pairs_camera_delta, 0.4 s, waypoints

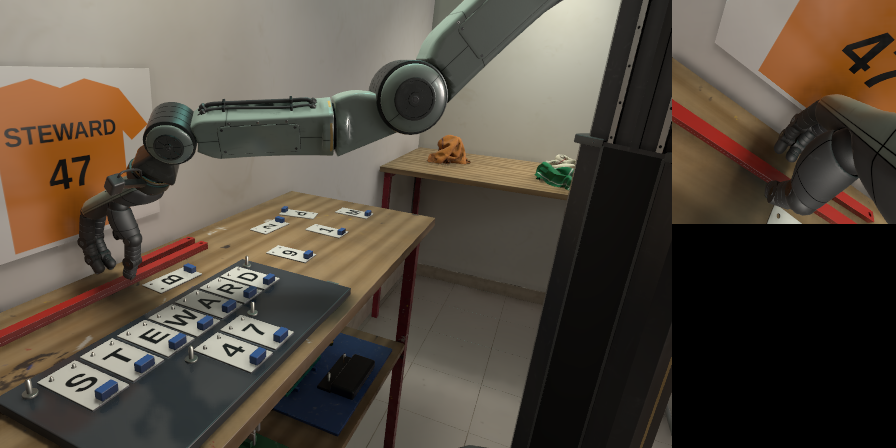R -366 68 768, -6 94 33, -90 -19 39, 37, tips 19 28 149, 31 84 150, 8 85 150, -13 49 80. Base. Camera 381, 6 -94 -33

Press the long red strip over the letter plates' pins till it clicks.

position x=-1 y=+11 z=+6 rotation rx=+0.4 ry=+0.6 rz=-0.1 grip=-12 thumb thumb_x=+1 thumb_y=+6 thumb_z=+0 index index_x=+0 index_y=-3 index_z=+0 middle middle_x=+0 middle_y=-4 middle_z=+0 ring ring_x=+0 ring_y=+0 ring_z=+0 | base forward=+0 left=+0 turn_left=+0.0
